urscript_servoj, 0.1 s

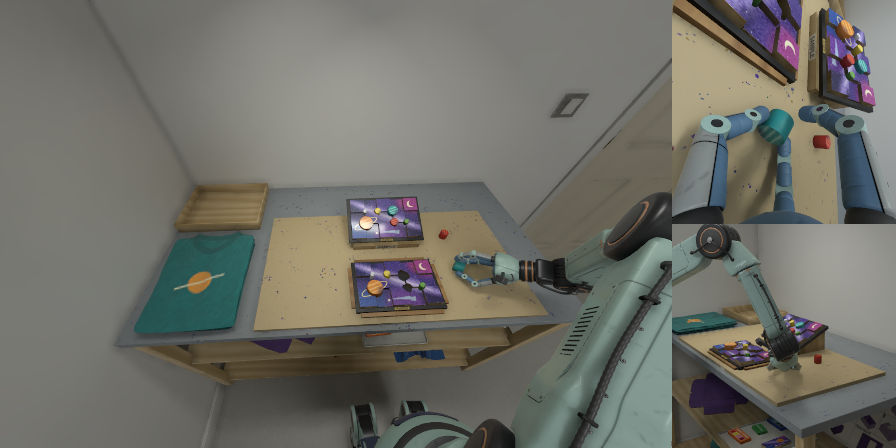R joints 50 50 96 65 76 -94, 426 -227 46, 48 72 -50, 86 -26 44, 40, tips 0 -28 147, 24 14 147, -25 15 147. Torso joints 270. Base. Camera 52 205 678, 68 -4 -74, -6 -100 0
servoj([0.8700, 0.8697, 1.6837, 1.1419, 1.3261, -1.6429])
rq_move(183)
set_thumb([0.000, -0.028, 0.147])
set_index([0.024, 0.014, 0.147])
set_middle([-0.025, 0.015, 0.147])
set_torso([0.270])
set_base([0.000, 0.000, 0.0000])

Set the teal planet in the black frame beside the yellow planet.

rq_move(214)
set_thumb([0.000, -0.025, 0.145])
set_index([0.021, 0.012, 0.145])
set_middle([-0.020, 0.012, 0.145])
